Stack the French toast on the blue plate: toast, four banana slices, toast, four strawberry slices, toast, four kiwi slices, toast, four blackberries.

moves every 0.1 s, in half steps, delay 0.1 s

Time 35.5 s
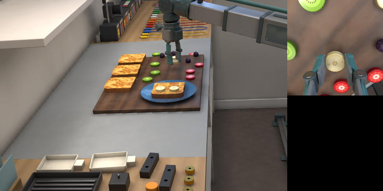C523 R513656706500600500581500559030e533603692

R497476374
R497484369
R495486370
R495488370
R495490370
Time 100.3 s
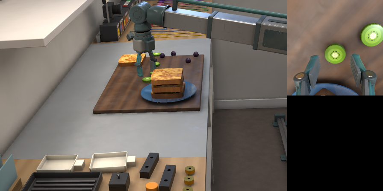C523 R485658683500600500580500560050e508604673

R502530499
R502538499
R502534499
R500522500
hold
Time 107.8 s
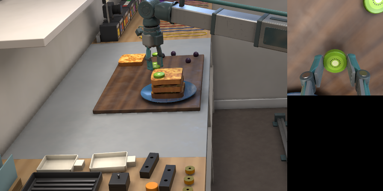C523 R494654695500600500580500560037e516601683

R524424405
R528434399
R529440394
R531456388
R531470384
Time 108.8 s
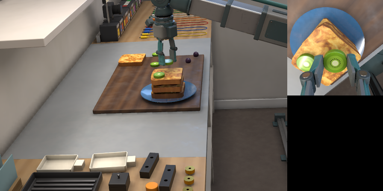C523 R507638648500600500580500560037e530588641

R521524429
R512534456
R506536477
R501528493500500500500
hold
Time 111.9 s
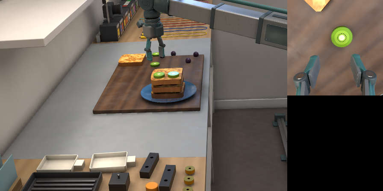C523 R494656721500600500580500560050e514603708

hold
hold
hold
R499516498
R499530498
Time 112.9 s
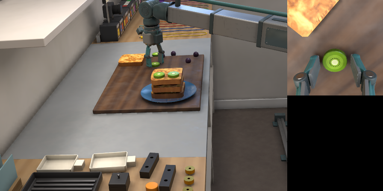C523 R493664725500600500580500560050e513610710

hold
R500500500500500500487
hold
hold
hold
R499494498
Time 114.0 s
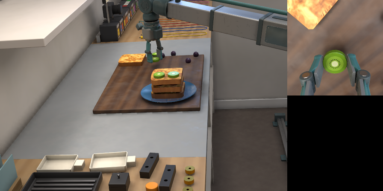C523 R494654718500600500580500560038e515601704

R532448377
R530452373
R531456370
R530454373
R532458372
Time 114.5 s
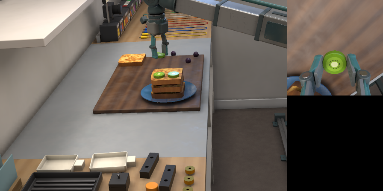C523 R500644694500600501580500560038e523592679

R531462370
R532470368
R531482370
R529494376
R527508393
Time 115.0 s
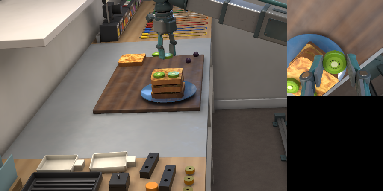C523 R507638665500600501580499560038e530588654

R521520411
R514534444
R506540472
R503530492
hold
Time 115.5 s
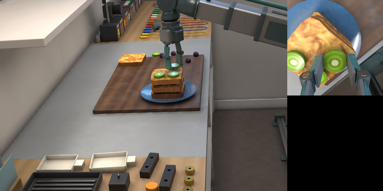C523 R511644651500600501580500560038e534593644

hold
hold
R500500500500500500512
hold
hold
hold
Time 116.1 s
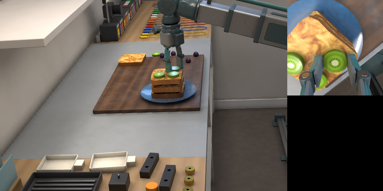C523 R511644651500600500580500560046e534594644

R499496503
R498478510
R496460524
R492460560
R488474596
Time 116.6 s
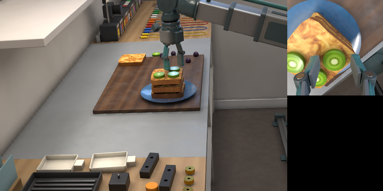C523 R511640653500600500580500560050e533590647

R483492623
R481504632
R481514632500500500500
R481520632
R483524631
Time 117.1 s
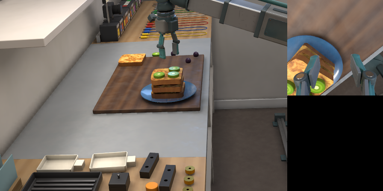C523 R506640682500600500580500560050e528589672

R483526631
R483528631
R483528631
R483528631
R482528630
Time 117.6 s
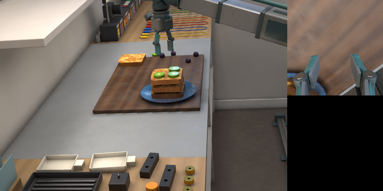C523 R503646711500600500580500560050e523594697

R482528630
R482526630
R483526631
R483528631
R485528631
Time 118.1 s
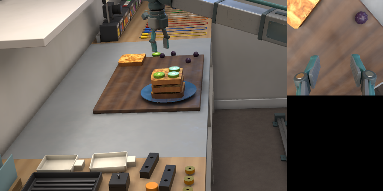C523 R499651736500600500580500560050e518599724

R483528627
R484526620
R485524608
R488518591
R490516574
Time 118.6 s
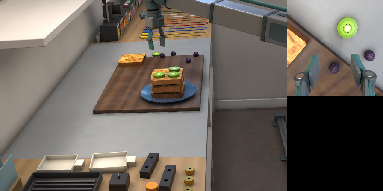C523 R496657762500600500580500560050e513603747

R495510547
hold
hold
hold
R500524500
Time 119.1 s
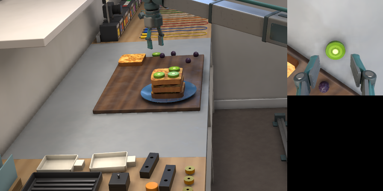C523 R495658770500600500580500560050e512604753

R500544500
R500556500
R500550500
R500534500
hold
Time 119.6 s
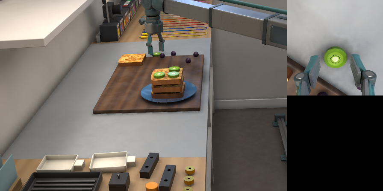C523 R495667770500600500580500560050e512613752

hold
hold
R500500500500500500487
hold
hold
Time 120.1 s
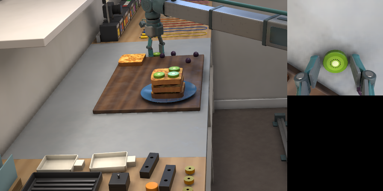C523 R495668770500600500580500560042e512613752

hold
R500494500
R500472500
R502446495
R502426468
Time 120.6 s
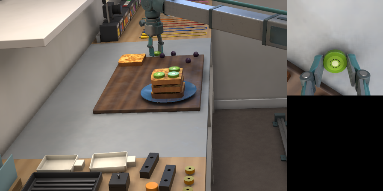C523 R495664770500600500580500560038e512610752

R503422434
R502436401
R503454380
R505468372
R505474368
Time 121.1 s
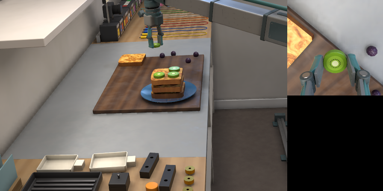C523 R495652750500600500580500560037e514598733

R505476368
R503476367
R503476367
R504476366
R504476366
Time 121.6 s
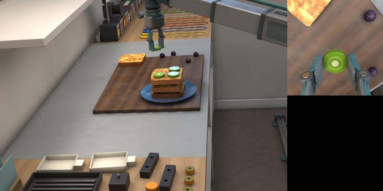C523 R496646721500600500580500560037e516594707

R504474366
R503474369
R503476369
R503476369
R504476366
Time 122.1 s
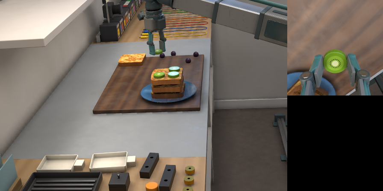C523 R497641692500600501580500560037e519590681

R504478366
R504484366
R504490370
R504496377
R504510395
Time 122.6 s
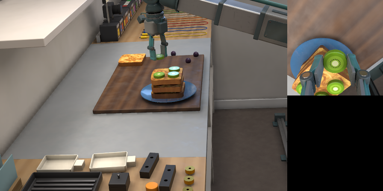C523 R498637664500600501580500560037e521587655

R503522416
R503534447
R500538473
R500528491
R499514498
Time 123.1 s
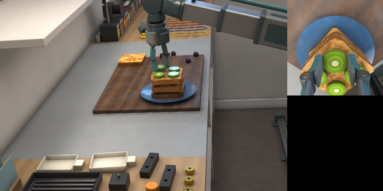C523 R498644652500600500580500560037e522593646

hold
hold
R500500500500500500513
hold
R500500500
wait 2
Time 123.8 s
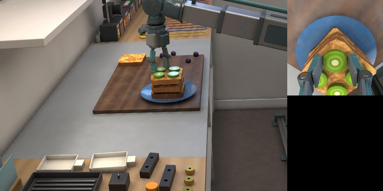C523 R498644652500600500580500560051e522593646

hold
R499498503500498500500
R496478511500492500500
R493460526500484500500
R483460560500478500500
R473474594500474500500
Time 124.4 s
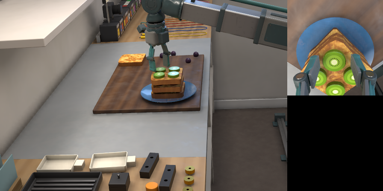C523 R498640655500600500576500565051e520589649

R468494619500472500500
R466508629500472500500
R464520630500472500500
R464526630500472500500
R464530630501472502500
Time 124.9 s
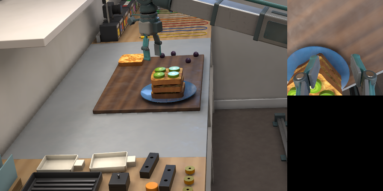C523 R491640680500600500561500579051e512590673

R466530629501472502500
R465530627501470502500
R465530627502470499500
R466530629502472499500
R464528630502472499500
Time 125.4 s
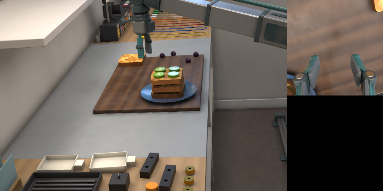C523 R483647708500600499542501591051e503595699

R463528628500472500500
R464528625500472500500
R467524617501474502500
R471522608501476502500
R476520590501480502500
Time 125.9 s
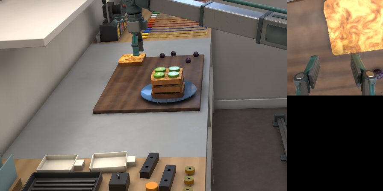C523 R475652735500600499523501597051e495600723

R481516574502484499500
R488510547502490499500
hold
hold
hold
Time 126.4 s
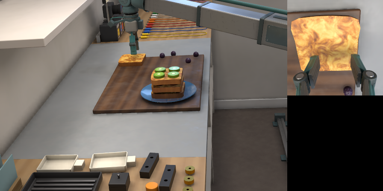C523 R472655747500600500513500599051e492601733

R488512499
R478526500
R476534501
R486534498
R494522483
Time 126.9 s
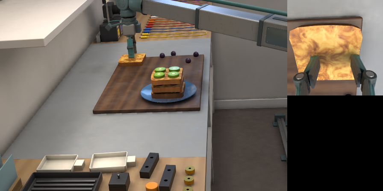C523 R469660747500600500514500599051e489606733

R495510462
R490504436
R487504412
R486504391
R483504377
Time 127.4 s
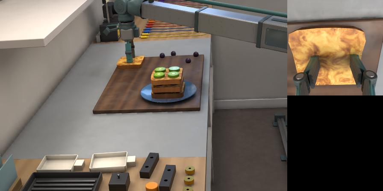C523 R467661734500600500514500599051e488607720

R481502369
R482502366498500501497
R482502366498500501508
R482502366
R483502368498500501510
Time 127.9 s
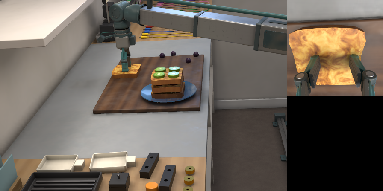C523 R463661706500600500514500599049e486607695

R483504368
R483502368500500500493
R483500368500500500490
R483500368
R484502369
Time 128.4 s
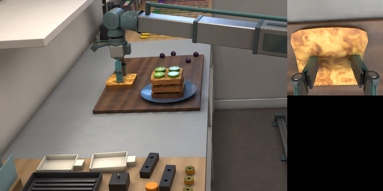C523 R460661678499600501514499599050e483607669

R482504370
R482504370
R483502377
R484502383
R486504395
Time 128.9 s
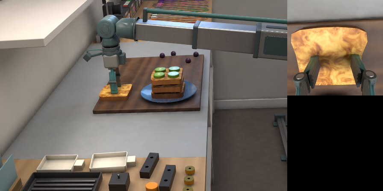C523 R456661649499600501514499599050e480607646

R488504405
R491504420
R490502431
R493502445
R495500458
